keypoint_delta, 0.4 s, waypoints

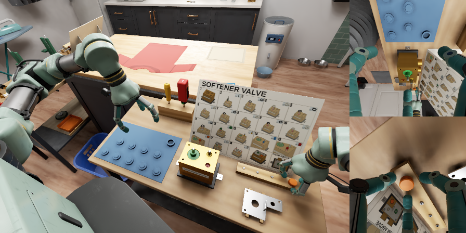R 372 615 241, 0 100 0, -99 0 -12, 45, tips 0 -30 147, 26 15 147, -26 15 147. L -151 413 398, 26 96 -11, -11 14 98, 109, tips 0 63 147, 54 -31 147, -54 -31 147. Base. Camera 651, -6 72 69, 100 8 0

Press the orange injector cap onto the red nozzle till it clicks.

R501501499495500501504500502t500504500i496498500m504498500 L500500500499500504500499495t500501500i500500500m500500500 B500500500
